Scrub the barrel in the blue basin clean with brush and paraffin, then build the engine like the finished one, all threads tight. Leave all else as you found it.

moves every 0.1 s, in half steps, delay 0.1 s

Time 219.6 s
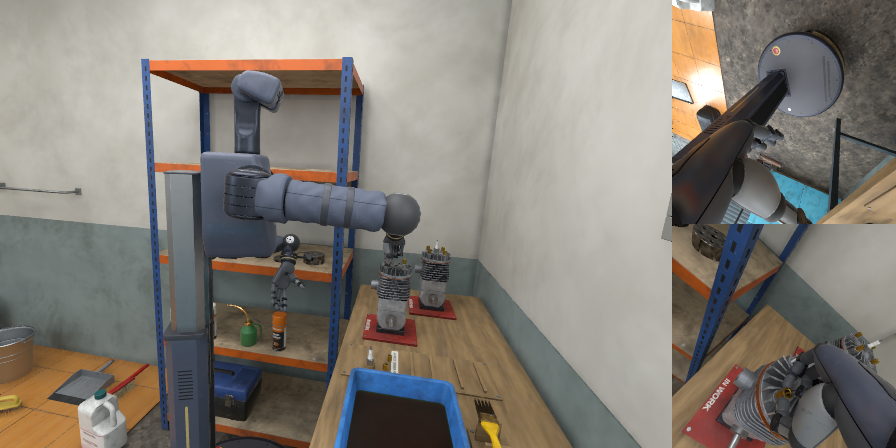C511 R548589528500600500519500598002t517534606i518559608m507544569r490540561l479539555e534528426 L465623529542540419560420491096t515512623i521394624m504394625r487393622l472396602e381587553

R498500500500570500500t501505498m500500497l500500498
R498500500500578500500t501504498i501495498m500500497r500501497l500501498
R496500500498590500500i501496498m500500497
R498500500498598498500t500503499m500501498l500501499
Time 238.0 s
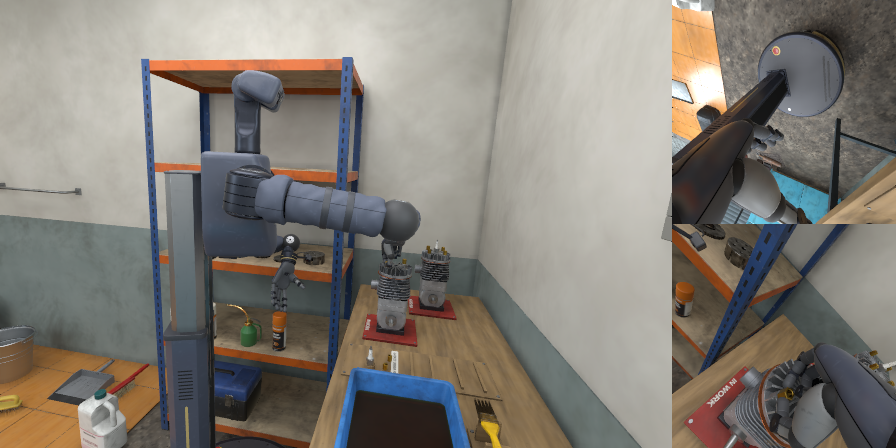C511 R548590528500600500500500600003t518533606i518559606m506544571r490540563l479539557e534532428 L465624529542540419560420491096t515512623i521394624m504394625r487393622l472396602e381587553

R498500498500570500500t500506498m500500497l501501498
R498500498500570500500m500500497r500500497l500500498
R498500498500574500500i501493497m500500497l500500498
R498500498500586500500m500500497r500501497l500500498
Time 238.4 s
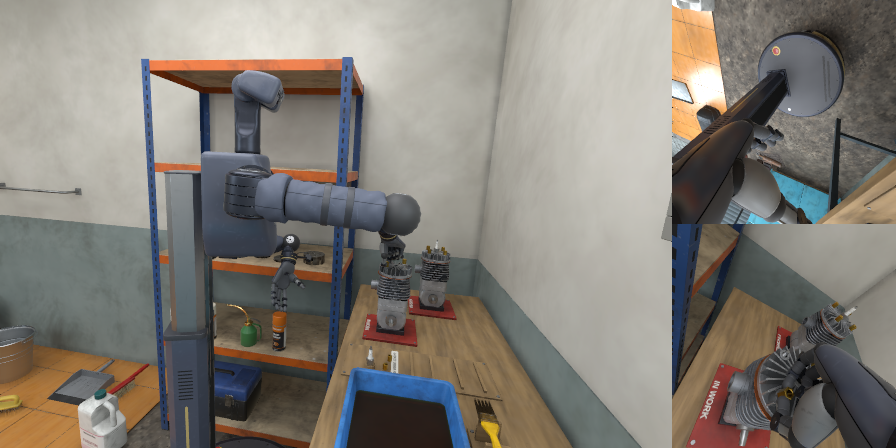C511 R548589528500600500551500586002t518535606i518559607m506544567r490540560l479539554e534528426 L465624530542540419560420492096t515512623i521394624m504394625r487393622l472396602e381587553

R498500500500596500500m500500497l500501498e500510554
R498500500500602500500
R498500498498606500500m500501498r500501499l500501499
R498500498498610500500t500504498i501494497r500501499l500501499e484518595
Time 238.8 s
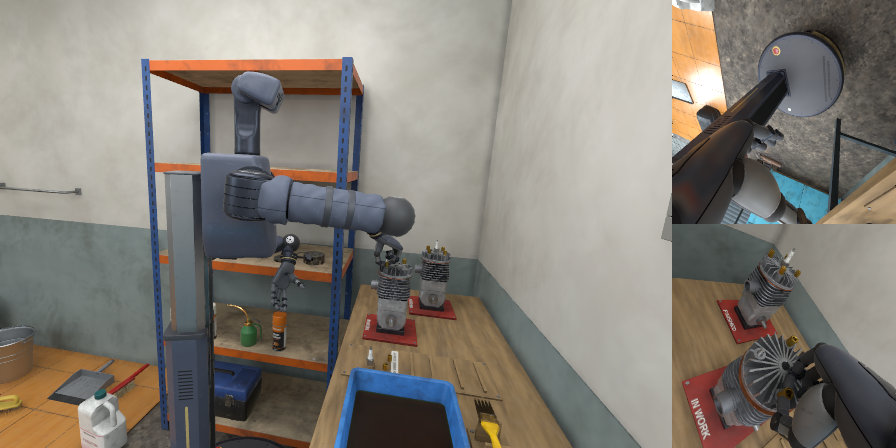C511 R547589528500600501595500531002t518535606i518559608m506544564r490541558l479540552e534531437 L465623529542540419560420491096t515512623i521394624m504394625r487393622l472396602e381588553

R498500498498604500500t500503499i501496498
R496500498498564500500t500501499i500499499
R496500498498516500500t500499500i500501500m500499501r500499501l500499501
R500502498498460502500t500498500i500502500
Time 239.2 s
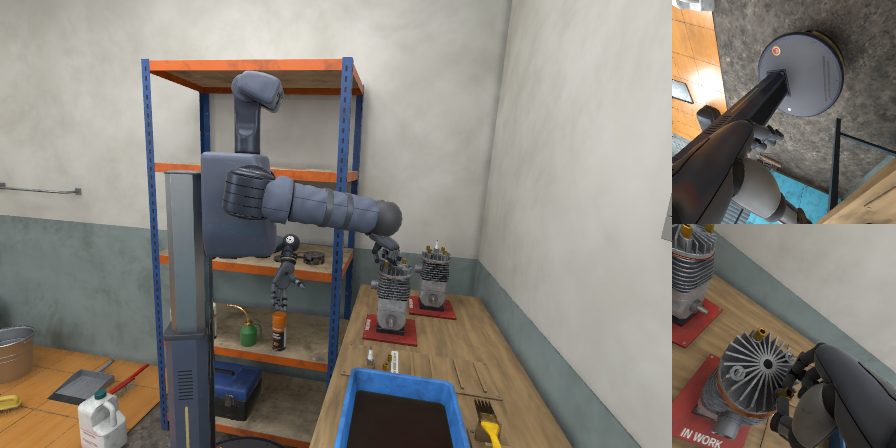C511 R547589528501600501596499473003t518534606i518560608m506545563r490541557l478541551e530535454 L465624530542540419560420492096t515512623i521394624m504394625r487393622l472396602e381587553

R500502498498414502500t500496501i499503500e519478427
R500500498500394500500t500497500
R500498498500392500500i500502500e512482409
R500500500500394500500i500502500m500500504r500500503l501500502
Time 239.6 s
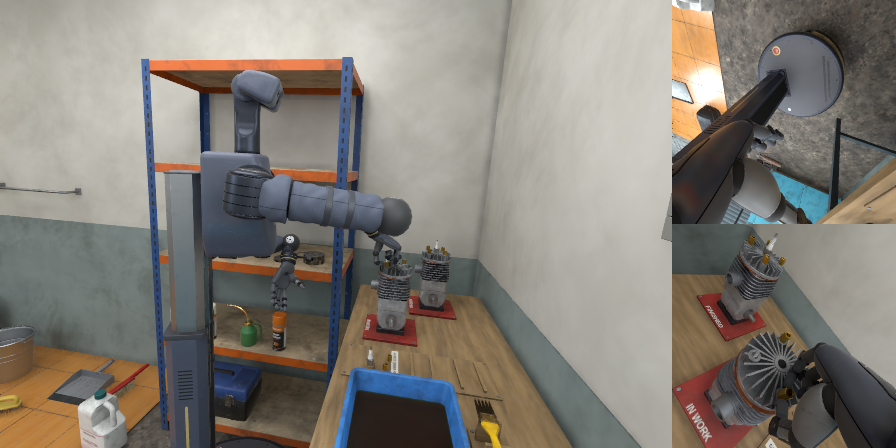C511 R547590528500600500594500535008t518530606i518563608m506544564r490540558l478540552e533532441 L465623529542540419560420491096t515512623i521394624m504394625r487393622l472396602e381587553

R500500502500396500500m500500506r500500504l500500503e503478434
R500500500500408502500m500499507r500499503l500499503e502464460
R502498500502422502500t500499500m500500506r500500502l500500502
R502496502502428500500t500502500i500497500m500500505r500500505l501499504
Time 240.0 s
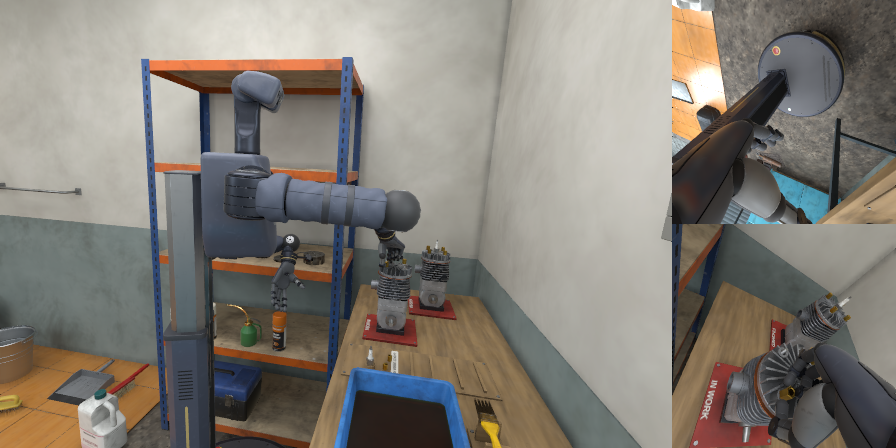C511 R547590528500600499553501585009t518530606i518564608m506543570r490540561l478540555e534526428 L465624529542540419560420491096t515512623i521394624m504394625r487393622l472396602e381587553

R502498502502432500500t500505500i501495500
R502500502500432500500t500504500
R502500502500432500500t500503500i500497500l500500501
R500500502502448502500t500499499i500499499m500500499e497540518
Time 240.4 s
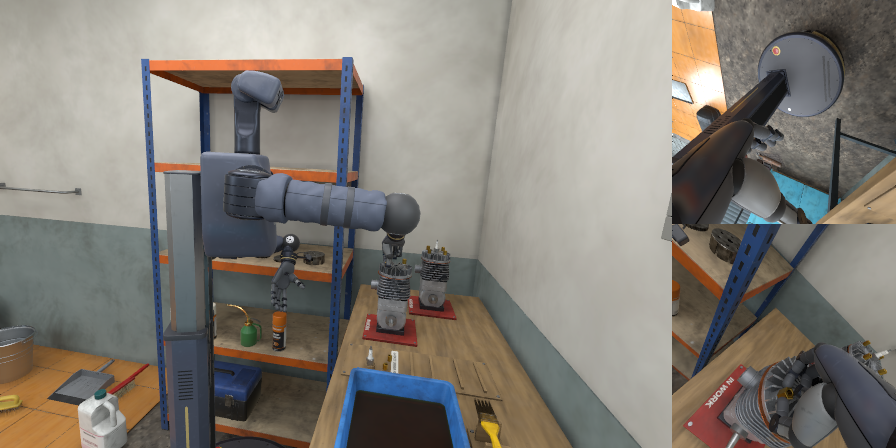C511 R547590528501600499497501600003t518533606i519560608m506543575r491540566l479539559e534528427 L465623529542540419560420491096t515512623i521394624m504394625r487393622l472396602e381587553

R498500502502476500500t500502498i500497498m500500497r500500497l500501498e496532508
R498500500500512500500t500505497i501495497l501500497
R500500498498546500500t500504498i500497498m500500497r500500497l501500497
R500500498500564500500t500504499i501496499m500500497r500500497l501501498e501484478
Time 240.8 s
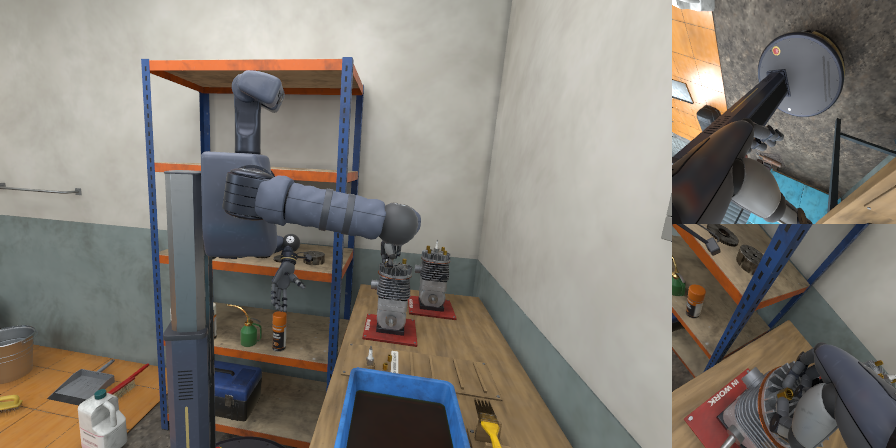C511 R548590528500600500485500599003t518533606i518559607m507543572r491540564l479539558e533533428 L465624530542540419560420491096t515512623i521394624m504394625r487393622l472396602e381587553

R498498498500570500500t500504499m500500497l500500498
R498500498500572500500t500505498i501494498m500500497r500500497l500500498
R500500498500572500500t501506498i501493497m500500497r500500497l500500498
R500500498500578500500t501505498m500500497l500501498
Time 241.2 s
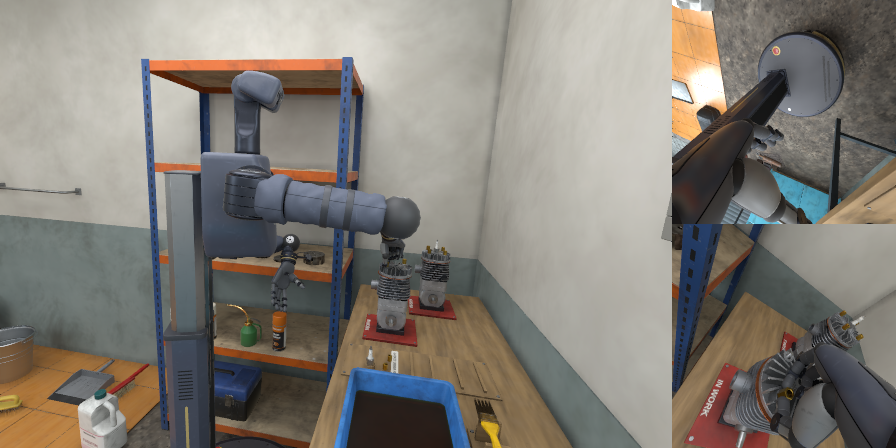C511 R547590528500600500541500591002t517534606i518559608m507543568r491540560l479539554e534530426 L465623530542540419560420492096t515512623i521394624m504394625r487393622l472396602e381587553

R498500498500590500500t501504498i501494497m500500497r499501498l500501498
R498500498500600500500t500503498i501495497m500500497r499501498l500501498
R498500500500606500500t500502499m500501498e495512578
R498500500500608500500i501496498r500501499l500501499
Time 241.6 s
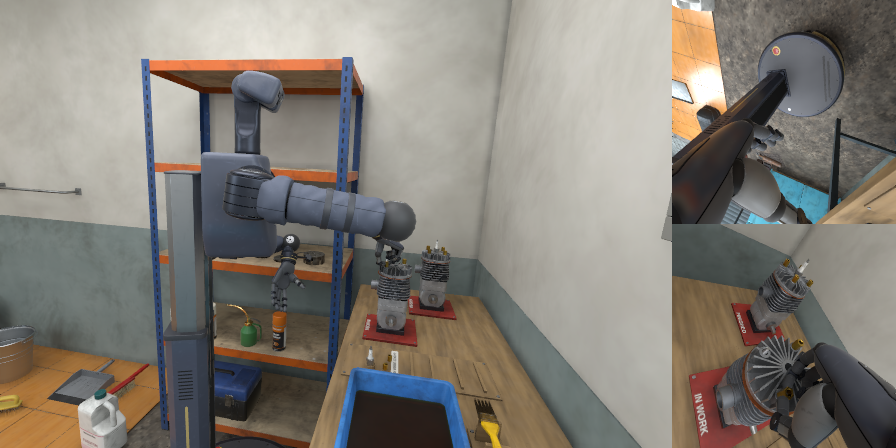C511 R548590528500600501590500543002t518534606i519559608m507543564r490541558l479541552e533533434 L465624530542540419560420491096t515512623i521394624m504394625r487393622l472396602e381587553

R498500498498608500500m500501499r500502499
R496500498498592500500t500502499i500498499r500501500e480518583
R496500500498552500500t500501500i500499500m500499500r500499500l500499500
R498500498498500502500t500499500i500501500
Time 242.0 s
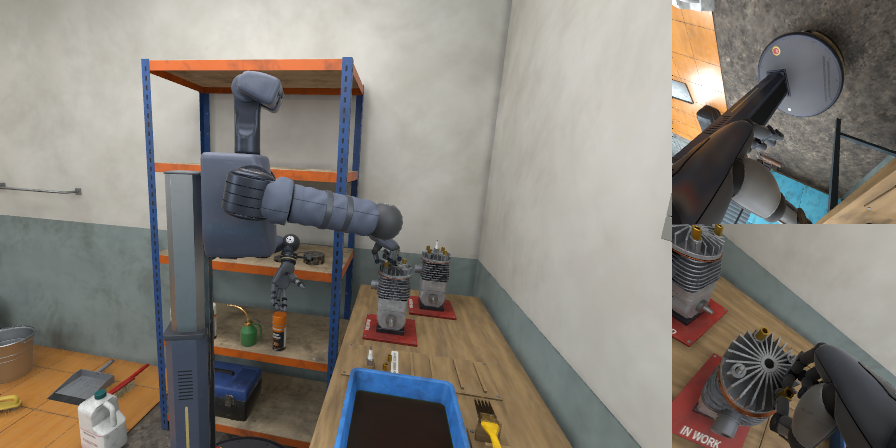C511 R547589528501600501598499478003t518534606i519559608m507545563r490542557l478542551e530536452 L465624530542540419560420491096t515512623i521394624m504394625r487393622l472396602e381587553

R500500498498444502500t500497500i500502500
R500500498500406500500t500495501i499504499e520478417
R500500498500392500500t500497500
R500500498500392500500m500500501r500500501l501500501
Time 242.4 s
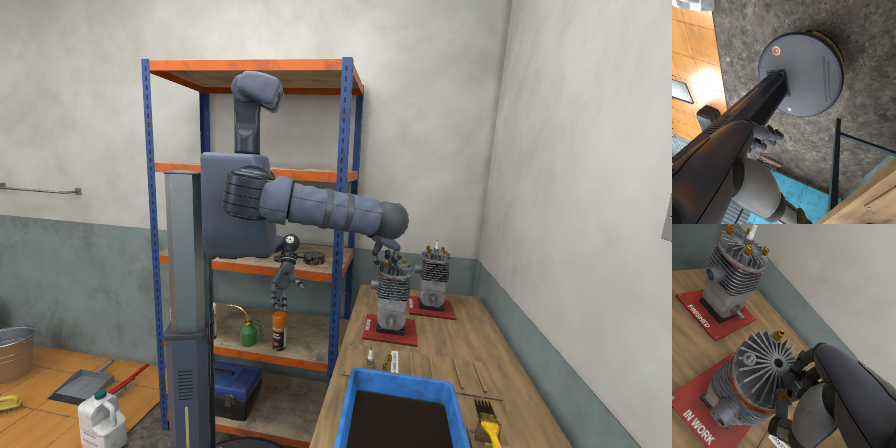C511 R547590528500600500599500510007t518531606i518562608m507543563r490540557l478541551e532534445 L465624530542540419560420492096t515512623i521394624m504394625r487393622l472396602e381587553

R502500500500394500500i500501500m500500506r500500502l501498502e505484424
R500500502500398502500r500500505l501499505e504468442
R500498502500412502500m500500506l500499504
R502498502502426500500m500500505e501478482
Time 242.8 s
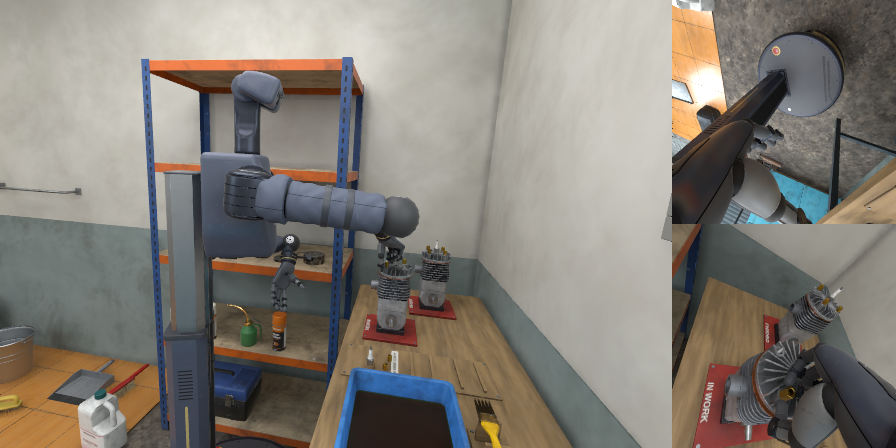C511 R547590528500600499555501583009t518530606i518564607m507543569r490540561l479539555e534530429 L465624529542540419560420491096t515512623i521394624m504394625r487393622l472396602e381587553

R502498500502430500500t499505500i500496500m500500505r500500505l500500504
R502498500502430502500
R502498502500430500500i501496500
R500500502500434500500t500498500i500499500
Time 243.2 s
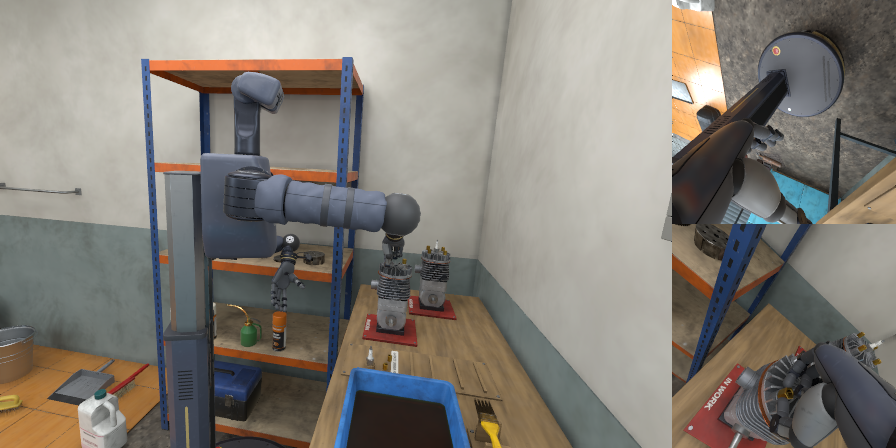C511 R547590528500600500505500600004t517533606i518561608m507543574r490540566l478539559e534528426 L465623530542540419560420491096t515512623i521394624m504394625r487393622l472396602e381588553

R500500502502458500500t500501499i500498499m500500499r500500499l501500499e495540514
R500500502502484500500t501504498i501496498m500500497r500500497l501500497
R498500500i501496498
Rt500503499i500497499m500500497r500500497l501500497
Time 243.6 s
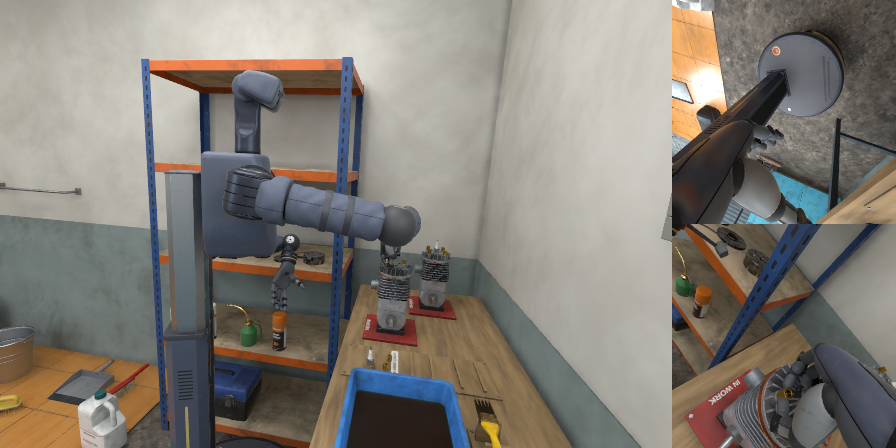C511 R548590528500600501480500598003t518533606i519559607m507543572r490540564l479539558e533535429 L465624530542540419560420492096t515512623i521394624m504394625r487393622l472396602e381587553

Rt500502499m500500497r500500497
Ri500498499m500500497r500500497l500500498
R500500500500504500500m500500497l500501498
R500500498498530500500m500500497r500501498
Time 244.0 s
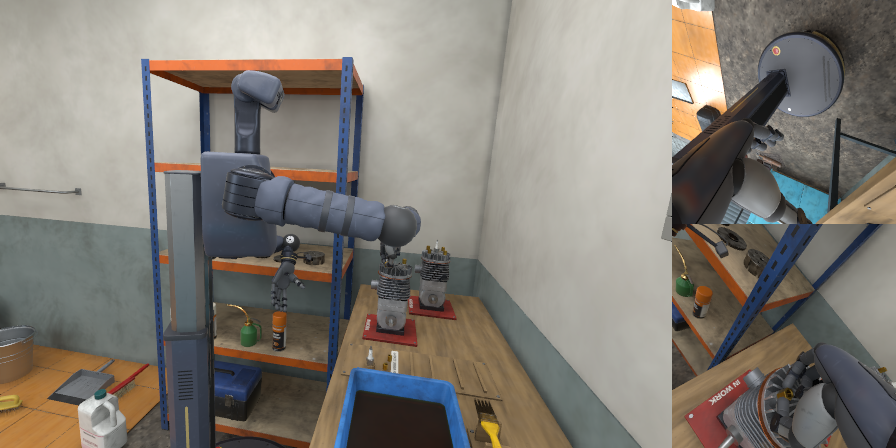C511 R547590528500600501480500598003t517533606i518559607m507543569r490540561l479539555e533535429 L465624530542540419560420491096t515512623i521394624m504394625r487393622l472396602e381587553

R500500498498558500500e501486478
R500500498500570500500
R498500498502572500500t500503499i500497499m500501499r499501499l500501499
R498500498500574500500i501496499r499501498
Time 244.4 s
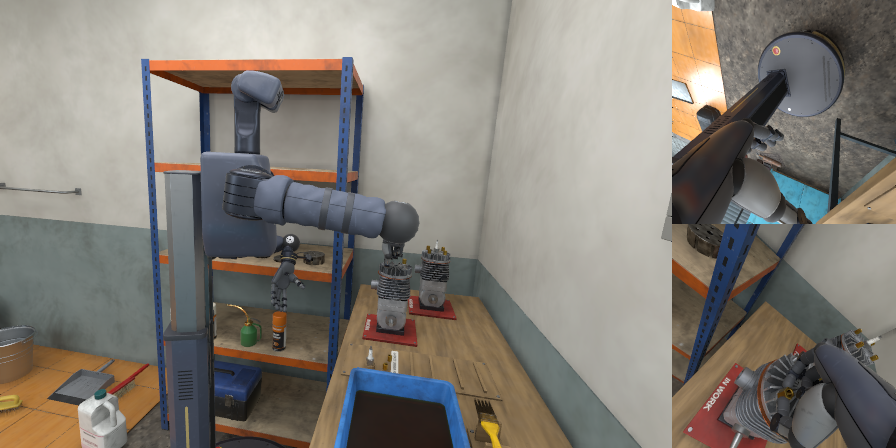C511 R547590528501600500522500598003t517534606i518560607m507543566r491541559l479540554e533532426 L465623530542540419560420492096t515512623i521394624m504394625r487393622l472396602e381587553

R500500500500576500500t501504499i501495498m500501498l500501498
R500500500500584500500t501504498i501494497m500501498r500501498
R498500498500594500500t501505498i501493497
R498500498500602500500i501494497m500500499l500500499
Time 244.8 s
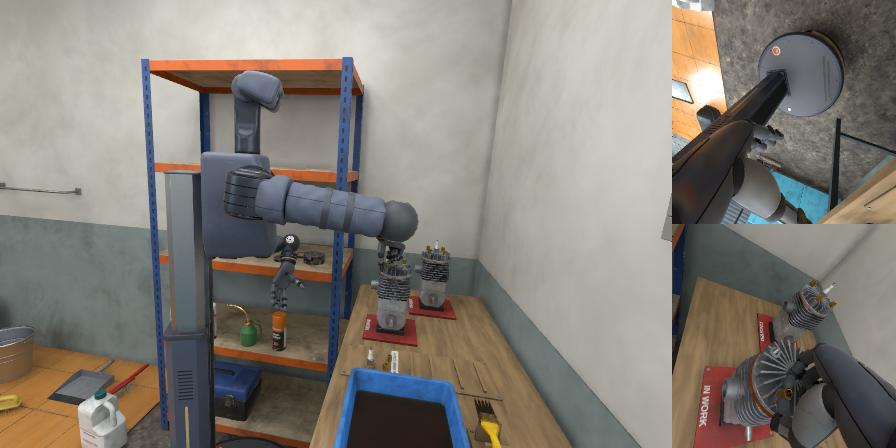C511 R548590528500600500574500568003t518534606i518559608m507545564r490542557l478542552e534532429 L465624530542540419560420491096t515512623i521394624m504394625r487393622l472396602e381587553

R498500498500608500500r500501499
R498500500500610500500t500504498i501495497m500500499e486516593
R498500500498606500500t500503499i501496498
R496500498498572500500t500501499i500498499
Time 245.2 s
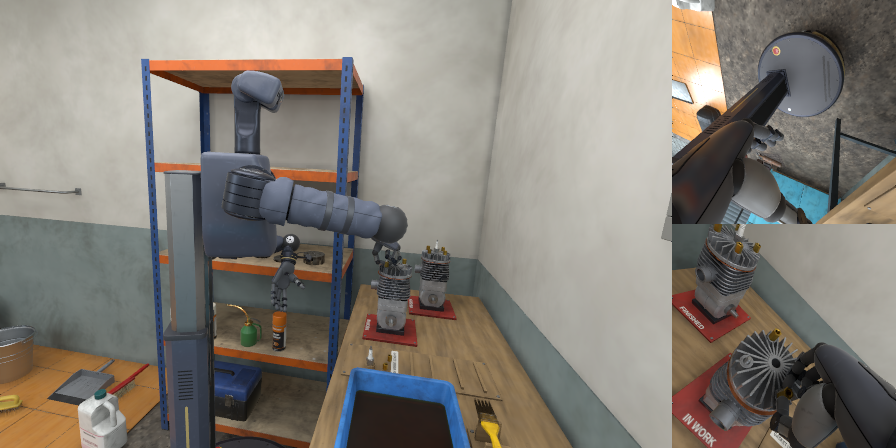C511 R548589528501600501600499494003t518534606i518559608m507545563r490543556l478541551e532537445 L465624530542540419560420491096t515512623i521394624m504394625r487393622l472396602e381587553

Rt501500500i500501500m500500501r500499500
R498500498498472502500t501498500i500502500
R500500498498422502500t500497501i500503500e519478433
R500500498498396500500t500496501i500503500
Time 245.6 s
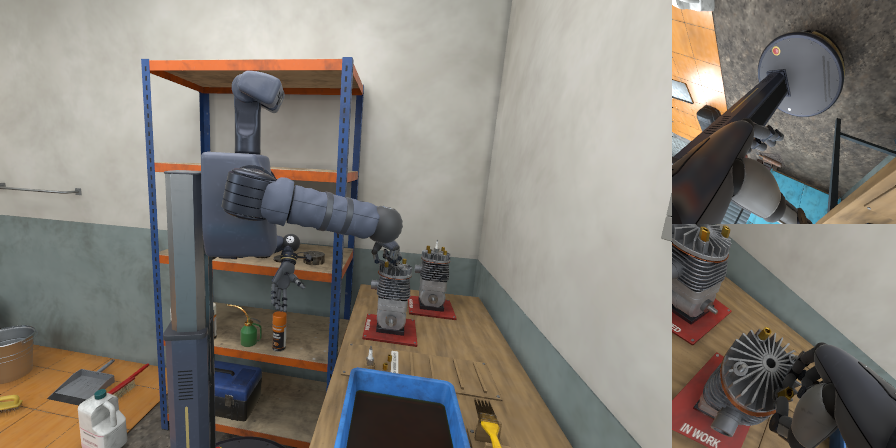C511 R547590528500600500600500491005t518533606i518561608m507545564r490542556l478541551e530538451 L465624530542540419560420492096t515512623i521394624m504394625r487393622l472396602e381587553

R500500498500392500500t499498500i499503500r500500501l500500501
R500500500500392502500m500499505r500500503e508482412
R500500500500394502500m500498507r500499503l501498505
R500500502500406500500t500499500m500499507r500498507l500499503e502472452
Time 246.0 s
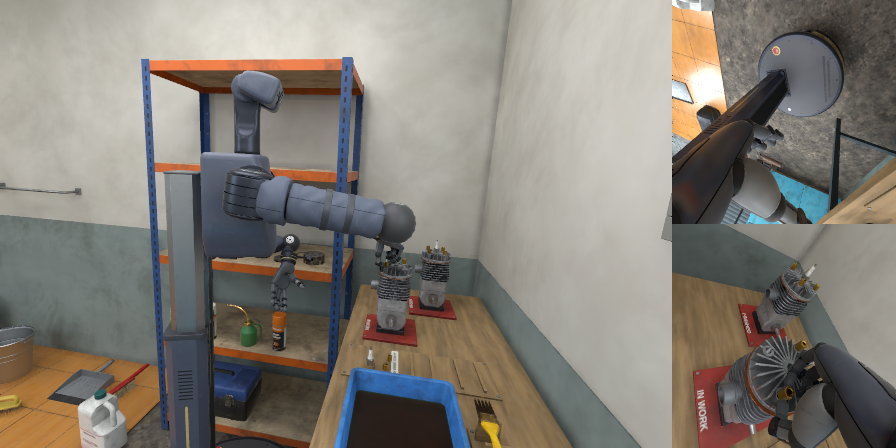C511 R547590528500600499575500566009t518530606i518564608m507544567r490542558l478541552e533534433 L465624529542540419560420491096t515512623i521394624m504394625r487393622l472396602e381587553

R502498502502418500500m499500505l501497504
R502498500502426502500t500502500i500498500m499500504r500500505l501499505
R502500500502430502500t500505500i501495500
R504500502500430500500
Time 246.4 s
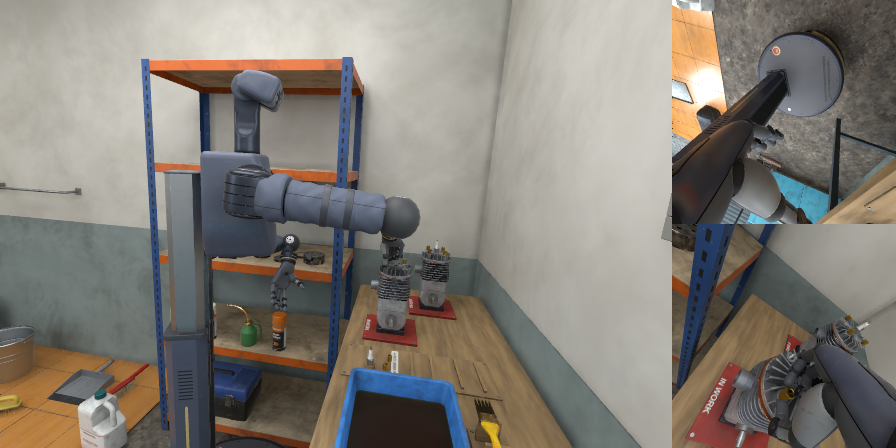C511 R547590528500600499523500597008t518531606i518564608m506543573r490540565l479538558e534529426 L465624530542540419560420492096t515512623i521394624m504394625r487393622l472396602e381587553

R502500502500430500500t500500499i500499499
R498498502502448500500t500501498i500498498m500501499r500500499l500500499
R498500502502476500500t500504497i500495497m500500497r500500497l500500497
R500500500500512500500t501506498i501494498
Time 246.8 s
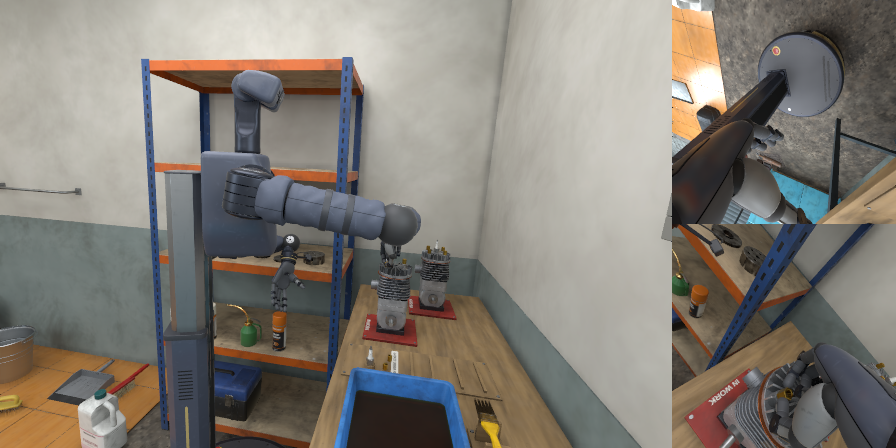C511 R548589528500600500481500598004t518533606i518560607m506543573r490541565l479539559e533534429 L465624530542540419560420492096t515512623i521394624m504394625r487393622l472396602e381587553

R500500500498546500500m500500497r500500497l501500497e503472484
R500500498500564500500t501507498i501495498m500500497r500500497
R498500498500568500500m500500497l501501498e501478484
R498500498500570500500i501494497m500500497r500500497l500500498
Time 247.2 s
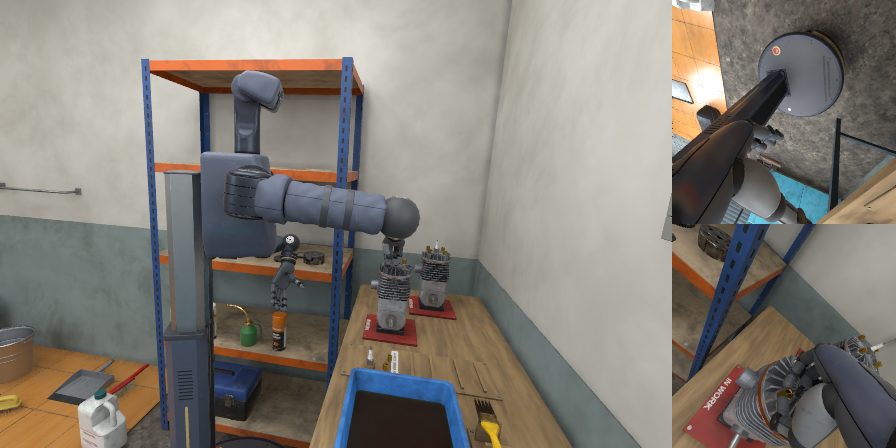C511 R548589528501600500516500599002t518535606i518559607m506543569r490540561l479539555e534530426 L465623530542540419560420491096t515512623i521394624m504394625r487393622l472396602e381587553

R498502498500570500500t500506497m500500497l500500498
R498502500500576500500m500500497r500501497l500500498
R498500500500590500500
R498500498500602500500m500501498r499501498l500501499e499514562
